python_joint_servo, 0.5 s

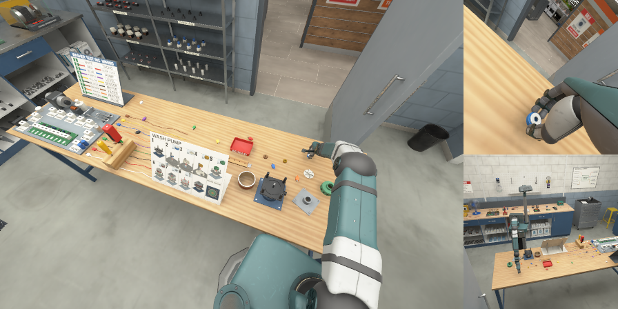R joints -12 79 60 4 0, 757 161 36, 0 0 -100, 98 20 0, 20, tips 15 26 124, 24 61 126, 6 61 125. Torso joints 825. Base. Head 35 56. Camera -1 214 915, 46 32 -83, 57 -82 0
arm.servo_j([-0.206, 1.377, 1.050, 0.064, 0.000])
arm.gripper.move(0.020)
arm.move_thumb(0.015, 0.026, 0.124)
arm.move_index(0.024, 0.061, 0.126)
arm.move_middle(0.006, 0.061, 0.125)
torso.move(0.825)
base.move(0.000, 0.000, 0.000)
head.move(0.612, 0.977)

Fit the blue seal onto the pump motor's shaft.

arm.servo_j([-0.269, 1.051, 1.564, -0.117, -0.002])
arm.gripper.move(0.005)
arm.move_thumb(0.016, 0.037, 0.122)
arm.move_index(0.023, 0.055, 0.124)
arm.move_middle(0.006, 0.056, 0.123)
head.move(0.611, 0.976)
